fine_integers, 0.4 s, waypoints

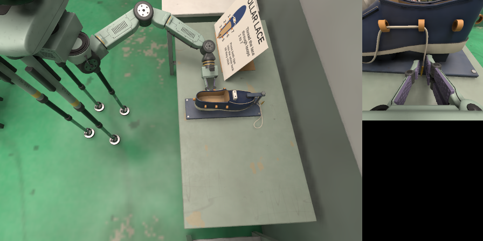R 861 24 41, 28 -87 -42, -95 -31 0, 15. Base. Camera 809 -526 1024, -7 35 -93, 98 21 0
86083,2380,4111,17886,-13037,11466,1478,0,0,0

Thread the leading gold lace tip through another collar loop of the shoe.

86086,2379,4203,17887,-13038,11470,880,2,-1,0
